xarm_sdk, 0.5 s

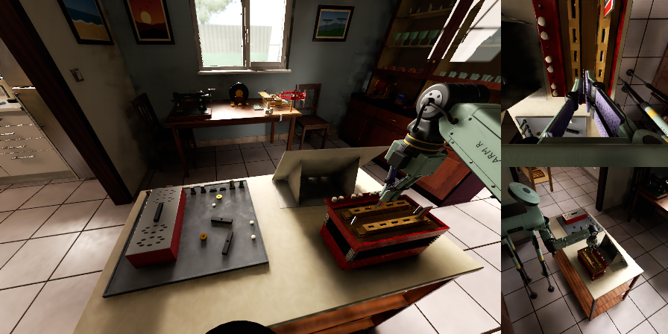R 526 -435 241, 0 1 -100, -100 -5 0, 3. Base. Camera 243 -11 572, 81 -11 -58, -13 -99 0
arm.set_servo_cartesian([526.5, -435.1, 241.2, -179.9, 0.6, -86.9])
arm.set_gripper_position(20)
base.move(0.0, 0.0, 0.0)

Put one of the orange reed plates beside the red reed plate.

arm.set_servo_cartesian([491.7, -510.6, 225.9, -180.1, 0.0, -86.9])
arm.set_gripper_position(1)
base.move(0.0, -0.1, 0.0)
